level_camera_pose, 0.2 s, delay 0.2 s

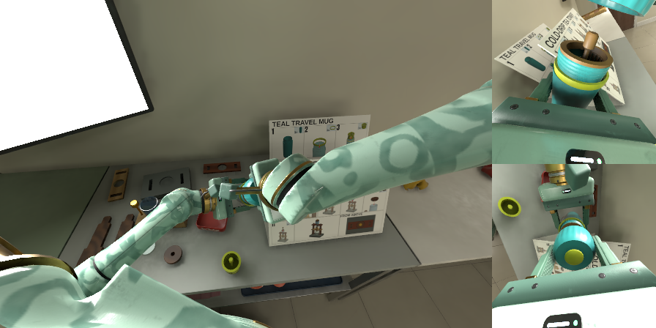R 30 366 265, -18 81 56, -25 -59 76, 68. L 16 470 334, 90 25 36, 16 57 -80, 67. Base. Head 22 46. Camera 669, 0 72 70, 100 0 0
R507591316482581556475441576068 L504617334590525536516557420067 B500500500 E500500

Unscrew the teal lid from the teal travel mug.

R508586315483581556475441577056 L504620334590525535523540411056
